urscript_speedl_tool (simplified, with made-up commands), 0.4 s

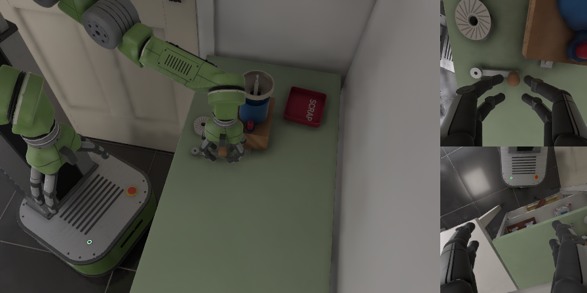R -302 682 364, 0 100 0, 53 0 85, 126, tips 18 -74 147, 18 74 147, -18 74 147, -18 -74 147. L 3 872 538, -4 100 -1, 99 3 -11, 33, tips 18 24 147, 18 -25 147, -18 -23 146, -18 23 146. Base. Camera 918, 0 84 54, 100 0 0

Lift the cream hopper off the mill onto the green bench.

right: speedl(in_tool([0.000, 0.000, 0.000, 0.00, 0.00, 0.00]), a=5)
right: rq_move(0)
right: set_thumb([0.000, 0.000, 0.000])
right: set_index([0.000, 0.000, 0.000])
right: set_middle([0.000, 0.000, 0.000])
right: set_ring([0.000, 0.000, 0.000])
left: speedl(in_tool([0.000, -0.008, -0.194, 0.00, 0.00, 0.00]), a=5)
left: rq_move(181)
left: set_thumb([0.000, 0.008, 0.000])
left: set_index([0.000, -0.003, 0.000])
left: set_middle([0.000, -0.006, 0.000])
left: set_ring([0.000, 0.006, 0.000])
set_base([0.000, 0.000, 0.000])
